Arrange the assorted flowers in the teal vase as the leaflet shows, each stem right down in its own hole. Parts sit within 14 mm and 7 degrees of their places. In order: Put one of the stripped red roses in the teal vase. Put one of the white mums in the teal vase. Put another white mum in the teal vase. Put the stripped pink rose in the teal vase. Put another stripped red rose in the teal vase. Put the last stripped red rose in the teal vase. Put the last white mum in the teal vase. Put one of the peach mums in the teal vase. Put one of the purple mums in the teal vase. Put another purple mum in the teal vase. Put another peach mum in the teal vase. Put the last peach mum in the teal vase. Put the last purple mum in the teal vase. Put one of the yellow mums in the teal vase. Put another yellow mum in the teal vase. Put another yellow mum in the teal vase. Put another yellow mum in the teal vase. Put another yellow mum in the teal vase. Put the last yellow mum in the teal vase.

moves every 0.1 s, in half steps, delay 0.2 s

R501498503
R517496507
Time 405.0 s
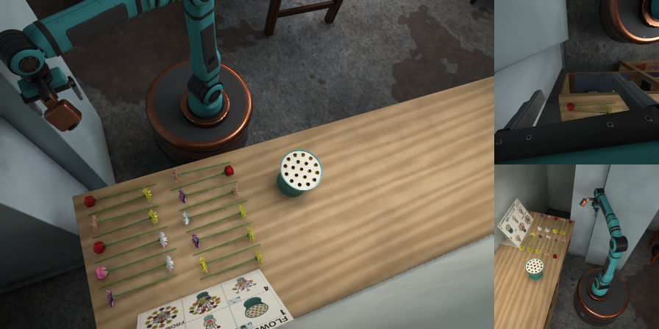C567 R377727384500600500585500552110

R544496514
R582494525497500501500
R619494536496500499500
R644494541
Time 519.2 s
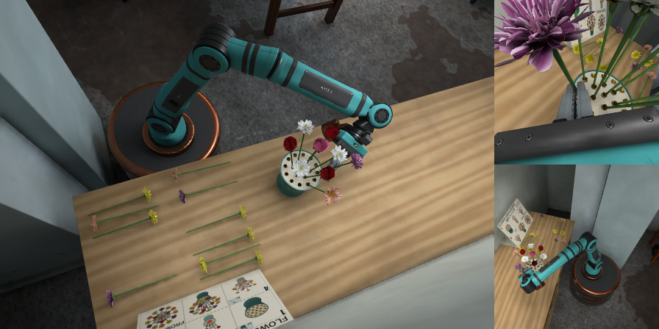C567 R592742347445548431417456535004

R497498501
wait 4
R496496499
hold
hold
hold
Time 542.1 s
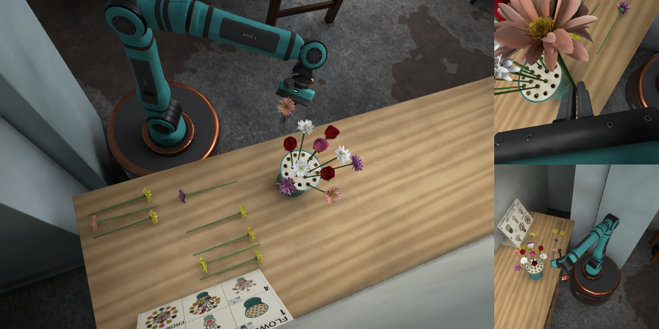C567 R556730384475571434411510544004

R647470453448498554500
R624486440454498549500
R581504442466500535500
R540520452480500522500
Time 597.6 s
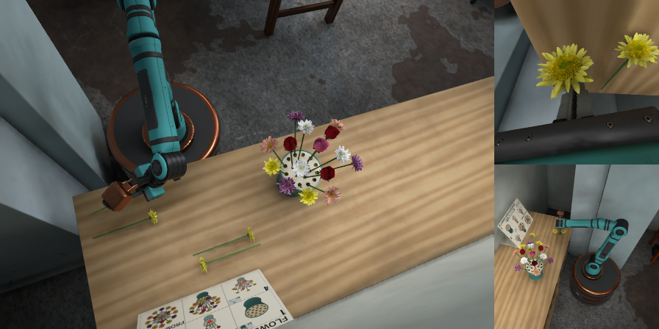C567 R430772329439577481554522419004

R561442520521448568500
R564442520523448569500
R567444519523448569500
R570444522521448568500
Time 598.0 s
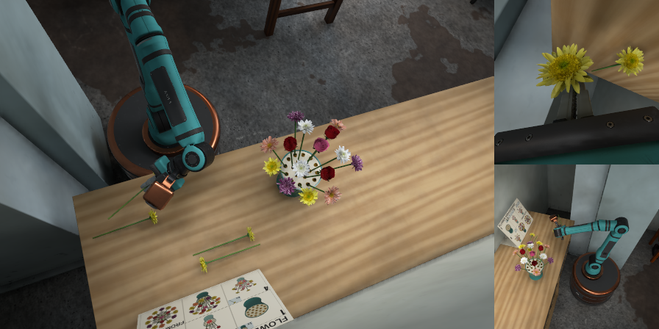C567 R440762332421553468560553441004

R572446523520450570500
R573446524519450571500
R578448525519450571500
R581446527517450570500
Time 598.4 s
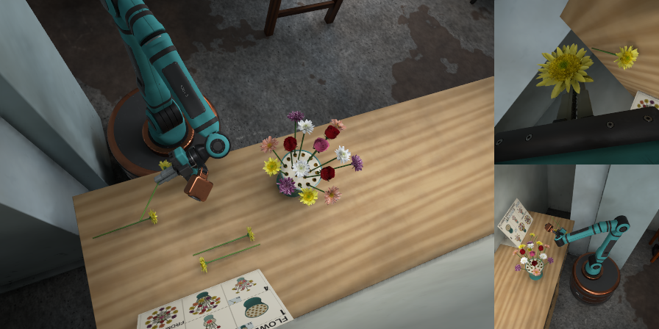C567 R452753335418526449548581465004

R584446529517450570500
R587446533516448572500
R589448537514448571500
R591450541513448572500
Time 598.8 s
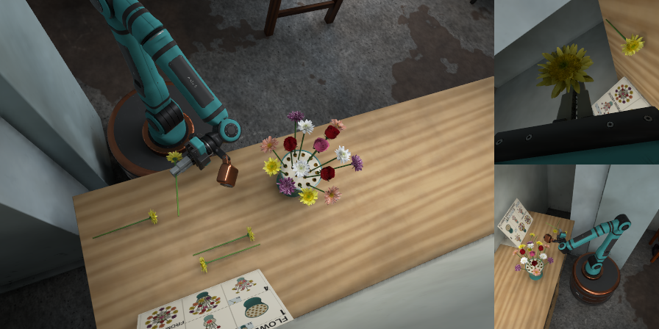C567 R465745340430502428519597484004

R594450543512448571500
R598452548510448573500
R600452552509448572500
R602454556508448573500
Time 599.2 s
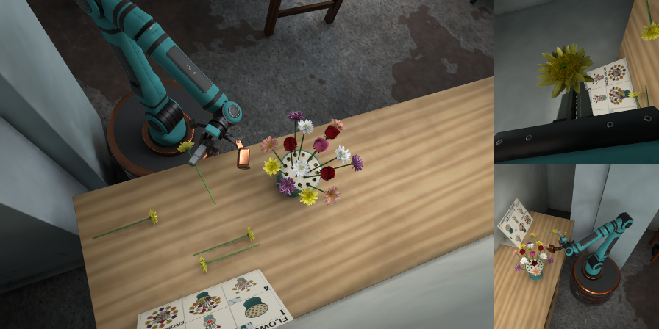C567 R480737346457485411482598492004

R604456560506446572500
R605456563506446572500
R605458566503446573500
R609460568502446574500
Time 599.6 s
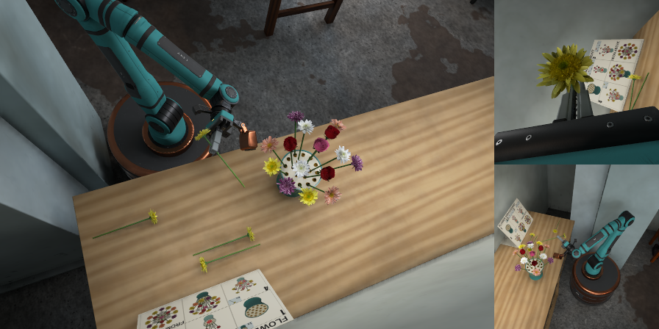C567 R497729355492479402448584487004

R610462569500446573500
R613462566499446572500
R615462562496444573500
R623460551492444572500
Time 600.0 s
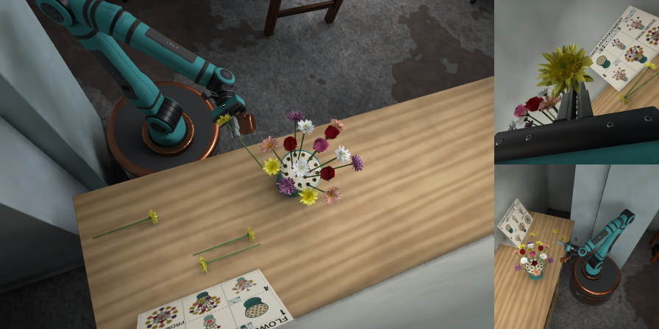C567 R515723365528486405425558469004

R626458539490444571500
R626462519487448564500
R616470505487454554500
R589492494491466538500
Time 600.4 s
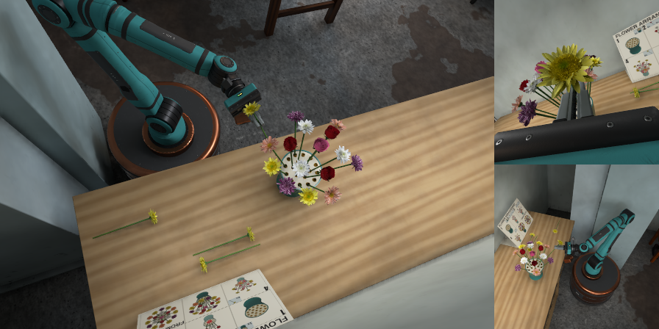C567 R534717373557500418421524444004

R560510488494480523500
R531516490498490510500
hold
hold
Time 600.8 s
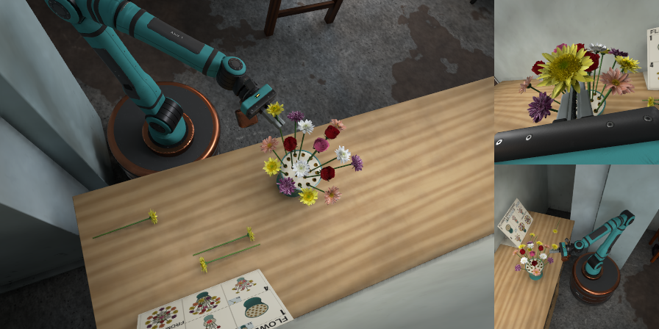C567 R547715372570509429428506431004

hold
hold
R500502500
R502506497
R506516495
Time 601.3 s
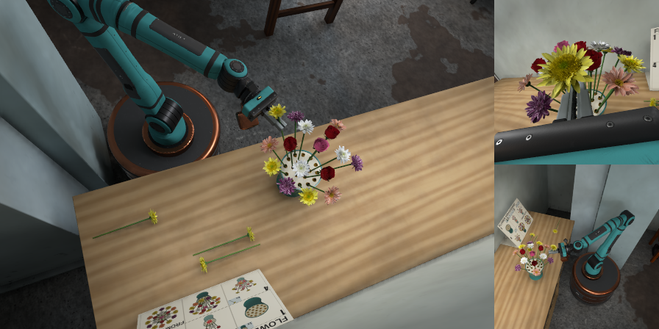C567 R549717371571510430429504429004

R513528492
R518544488
R523556484
R523560482
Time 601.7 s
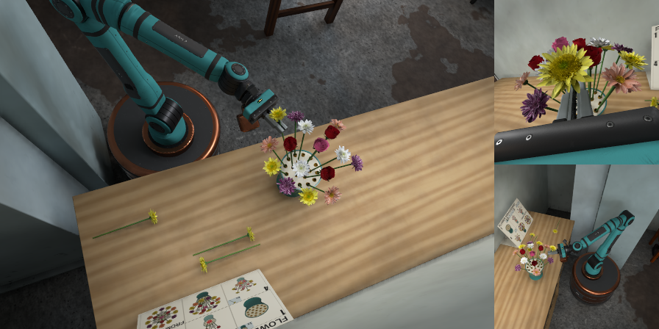C567 R551720370571510430429505429004

R523556482
R516542487
R510530492
R505516496
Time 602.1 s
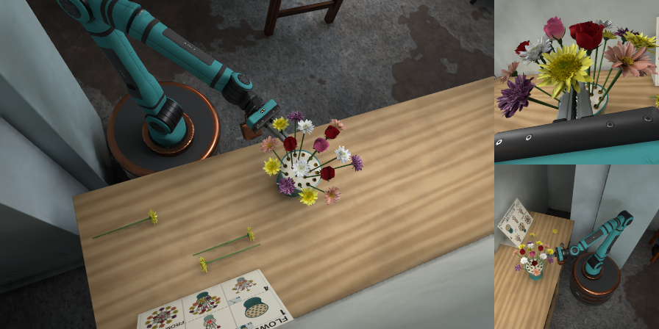C567 R554728367571510430429505429004

hold
hold
hold
R500500500500498500524
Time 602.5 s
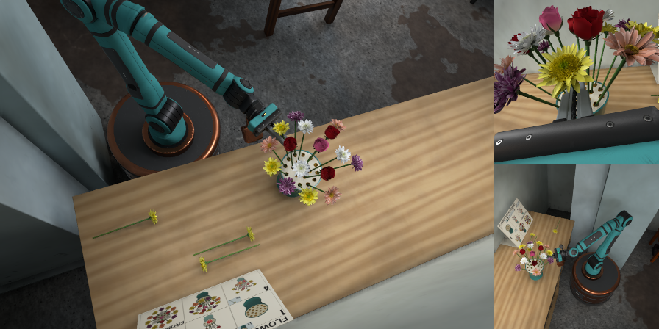C567 R555732366571510430429505429004

hold
hold
R501498503500500500500
hold
hold
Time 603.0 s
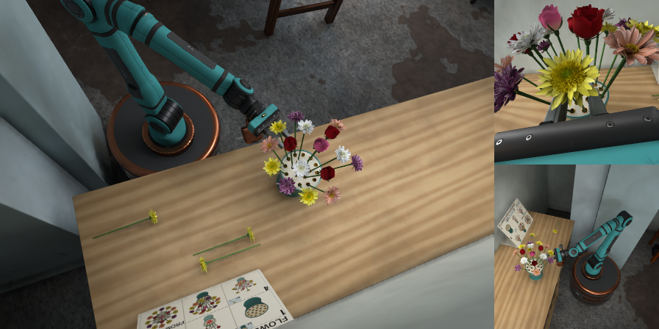C567 R556733366571510431430505429028

hold
R479502520
R459508538501502498500
R431512540509508487500
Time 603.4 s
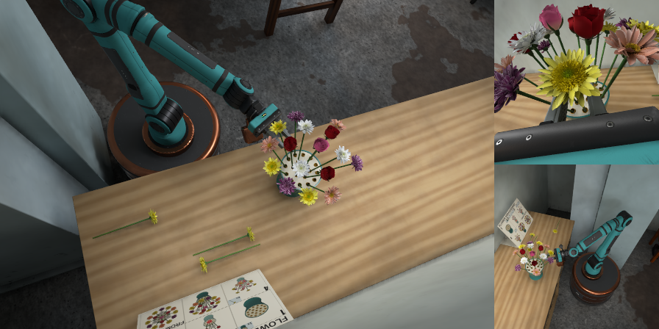C567 R556733366571510430430505429028

R414518526519518472500
R402518505529526454500
R395516490537534443500
R391512478540538435500
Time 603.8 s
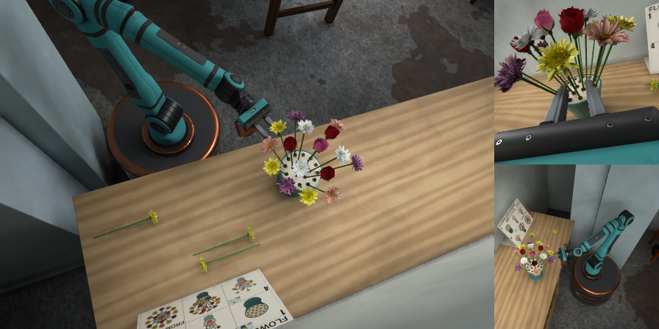C567 R545735371568508427427516434028

R391508471539540432500
R393508465539540430500
R392508462539540430500
R394508460537540429500
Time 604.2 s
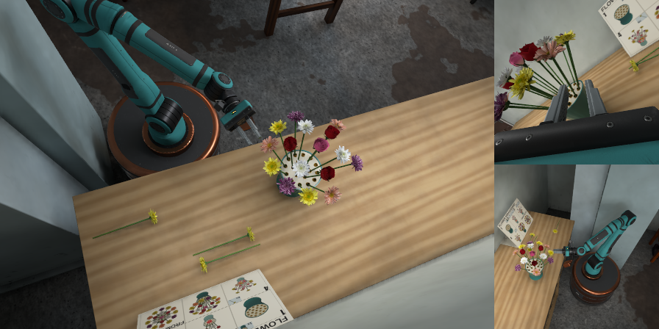C567 R527737367553504416428555457028

R395508459536540427500
R398512458533542428500
R399514457531542427500
R401516456531544427500
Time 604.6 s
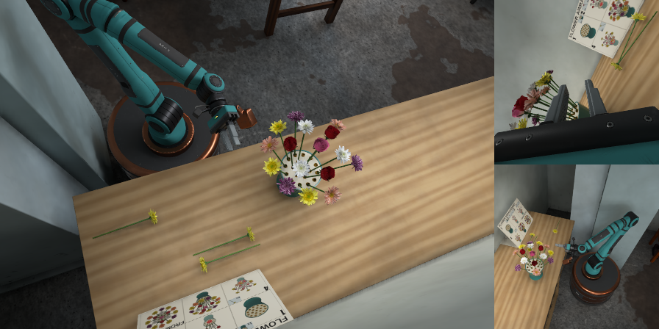C567 R510739361535504406452586486028

R404518456530544426500
R411520453528546427500
R418522450526548428500
R428524445526550431500
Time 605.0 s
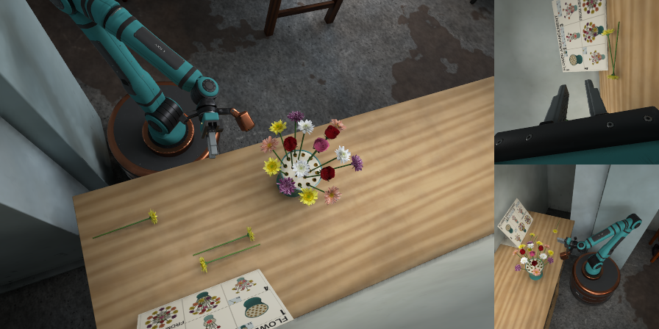C567 R494741353515511402491599510028

R442526440525552432500
R455524435524556434500
R467524431524558434500
R484522428521560434500
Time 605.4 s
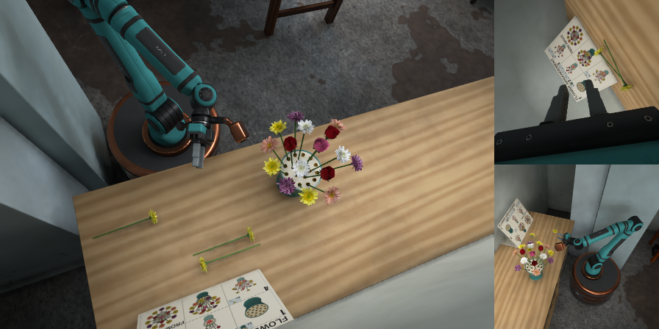C567 R482745344494524403535591521028

R497520427522562437500
R510520426519564440500
R517520427518566442500
R527522426518568442500
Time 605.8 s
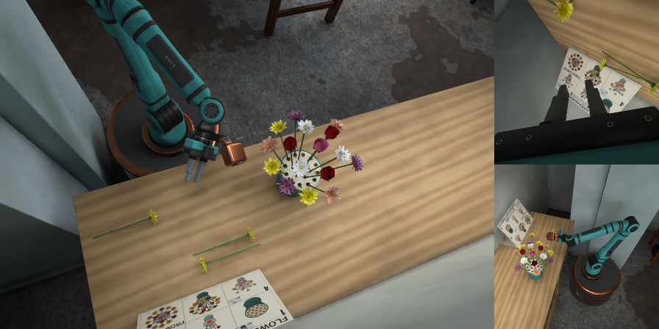C567 R479749334477539411568572515028

R533522428519568445500
R538522427519568445500
R545524429518570446500
R551526430515570447500
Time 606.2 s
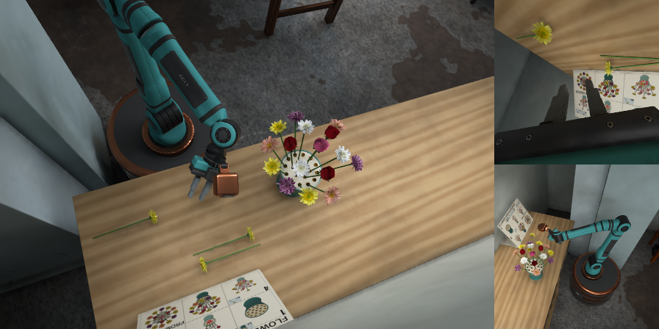C567 R483753321462561431590541487028

R557528432515572450500
R566532433513574453500
R576538436512576455500
R587546438511578459500
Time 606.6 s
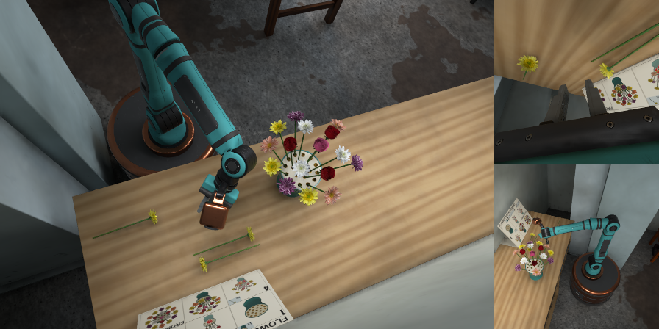C567 R492758309460579454587517453028

R593552443509578462500
R590556451507574469500
R583556458507566473500
R558554469505548482500
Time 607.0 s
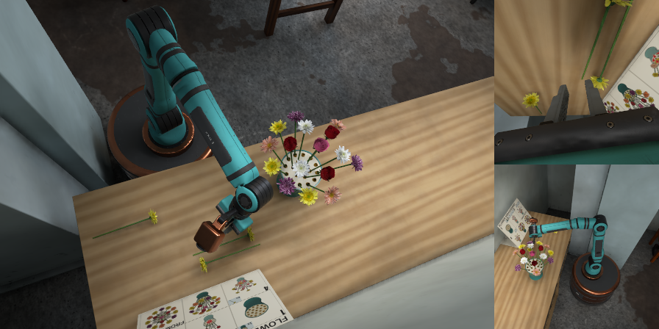C567 R504765300464589474564504424028

R531550480504530488500
R510534490502516494500
hold
R500504500500502500500
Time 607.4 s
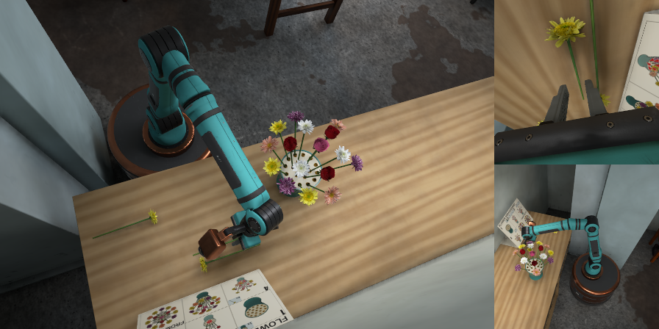C567 R515775294469594487537500407028

hold
hold
R499498502
R494506501
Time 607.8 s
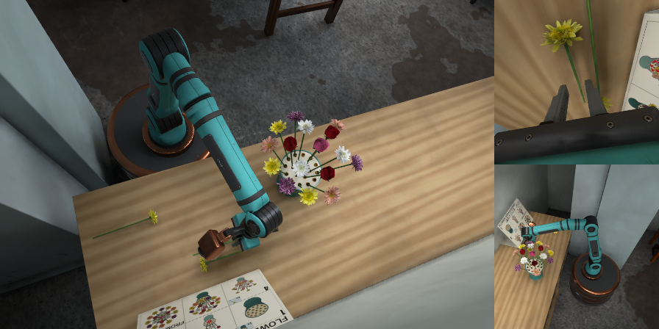C567 R515776293469594488535500406028

R491522499
R485538497
R479554495
R477558494
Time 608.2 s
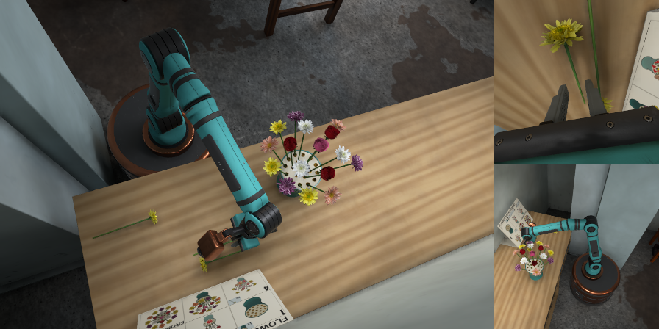C567 R515778293469594488535500406028

R479554495
R483540496
R490526498
R493514500
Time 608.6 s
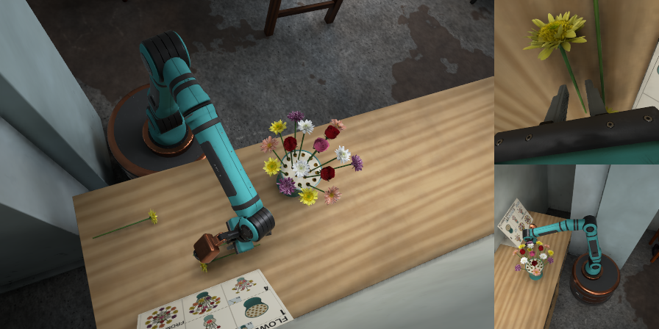C567 R511788292469594488535500406028

R497506501
hold
hold
hold
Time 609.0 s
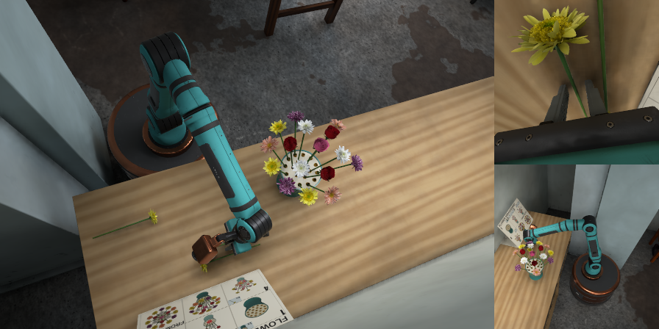C567 R510791292469594488535500406028

R499498502500500500478
hold
hold
hold
hold
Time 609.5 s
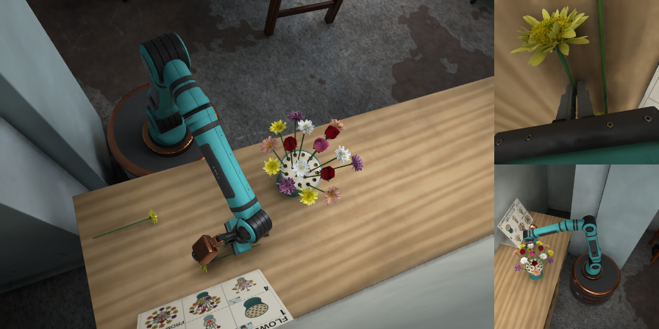C567 R510791291469594488535500406005

hold
R499470502
R499442502500498500500
R498406506503490502500
R496382509510480507500
R495358514515468513500
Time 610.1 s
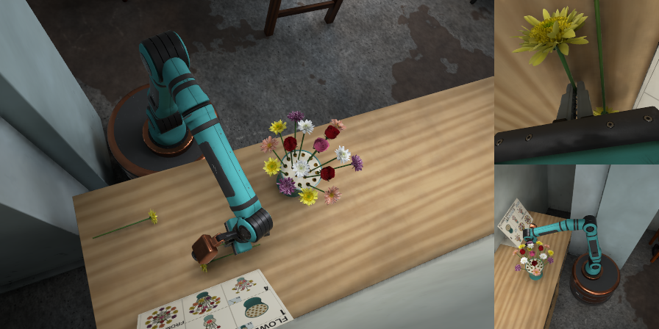C567 R510786292469594488536500407004

R495338518522458518500
R496324524524450522500
R497318529526446525500
R502320540526440533500
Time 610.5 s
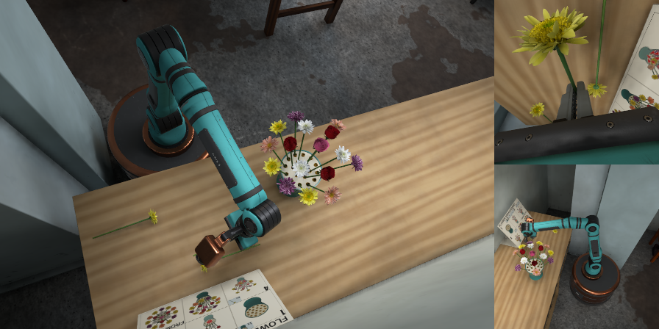C567 R510763294464593490552511415004

R509324550525438537500
R520338562524434546500
R528354573522434552500
R535372580519432557500
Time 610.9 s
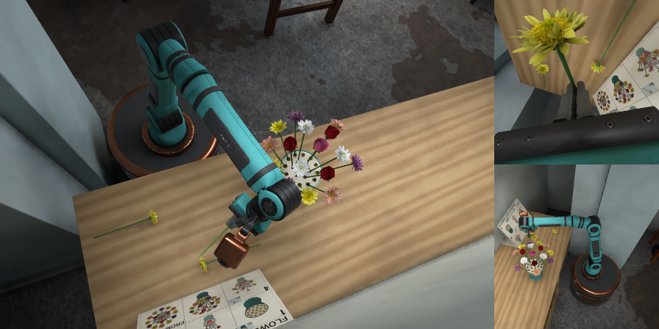C567 R510737299454588490571530436004

R541382584518432559500
R548390589517434560500
R551396591516434562500
R556402592516436562500
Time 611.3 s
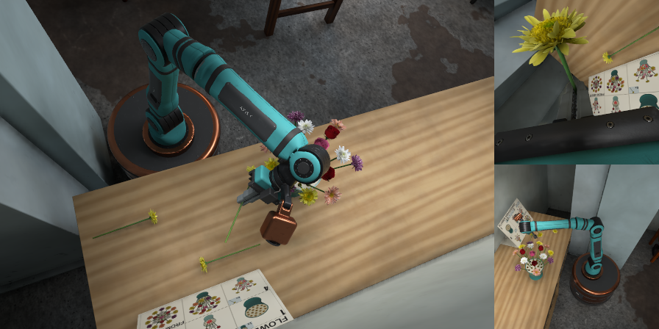C567 R517713312434571475575561475004

R557402593514436563500
R559404594514438563500
R560406595515440566500
R562408597514442568500
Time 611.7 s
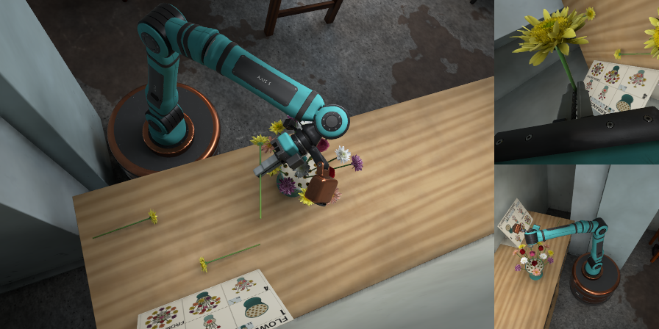C567 R526697327426549453552585506004

R563410595515444569500
R565414596514444571500
R566418594514446571500
R568422596513448572500
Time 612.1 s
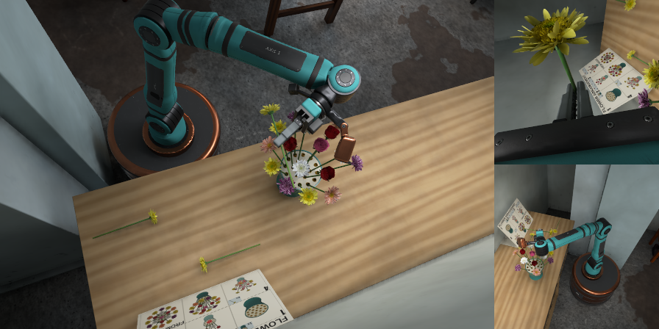C567 R536684341430529435517596523004

R569430594515450573500
R571442591514452575500
R569456587513454577500
R570478582511458578500
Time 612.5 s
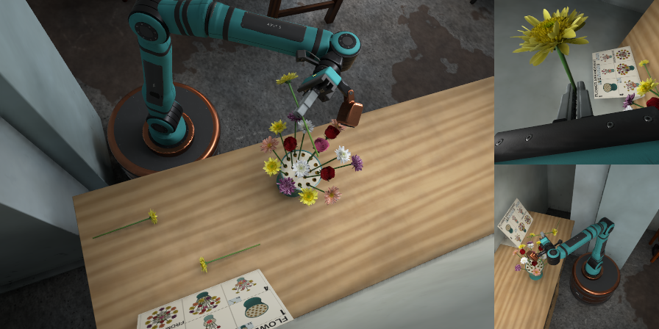C567 R549670358448507415464589530004

R571502576509460582500
R573534570509462582500
R570564563510464580500
R562592550510470573500
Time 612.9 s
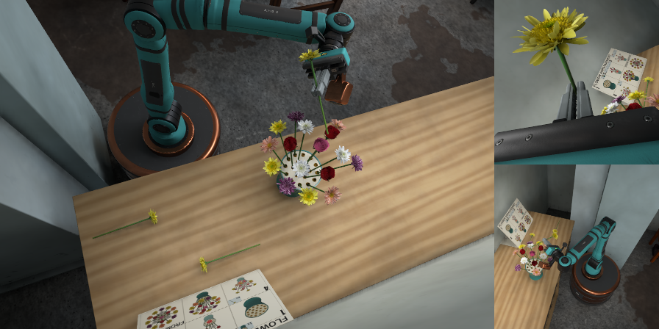C567 R561667372469495405424561521004

R554610538510476563500
R542616524510484548500
R531616514511488537500
R524624507511492530500
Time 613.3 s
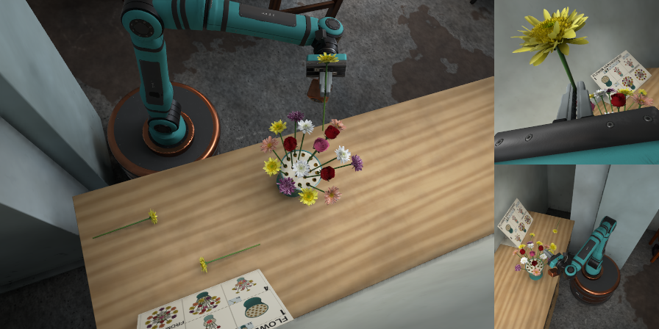C567 R570680379487492401405528510004

R519634504511494530500
R516640501511494530500
R511634498511496527500
R504608491509498518500
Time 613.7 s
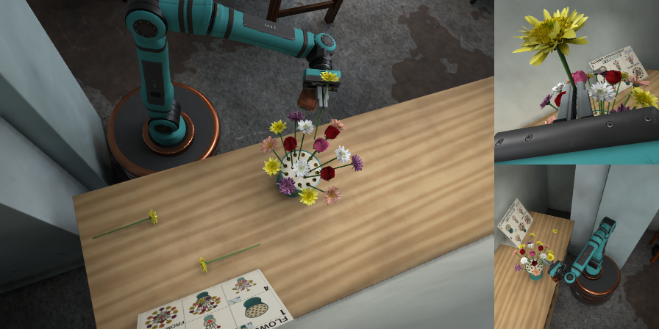C567 R576703381495496400400505505004

R499578487506498512500
R497544491504500505500
R496520495
hold
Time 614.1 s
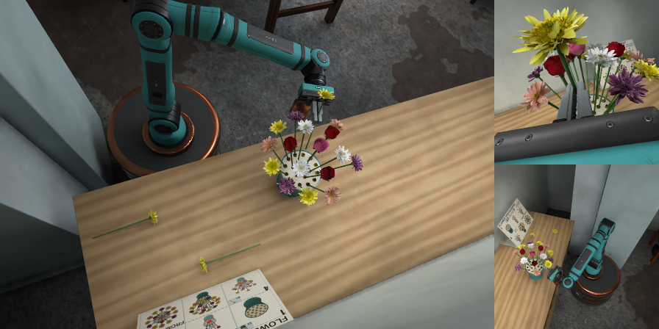C567 R577721379496499400400494504004

hold
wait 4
R494496501
hold
hold
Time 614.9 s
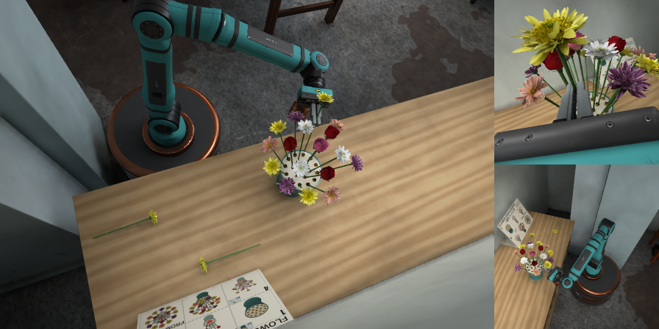C567 R577722379496500400400494504004

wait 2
R498502496
R500510493
R499520487
R497530483
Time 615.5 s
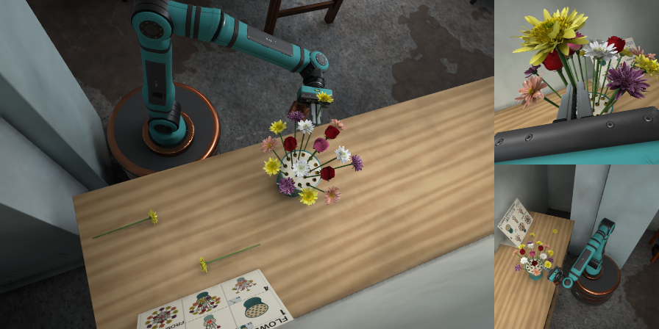C567 R577722379496500400400494504004

R494544477
R491554472
R492558470
R492554473
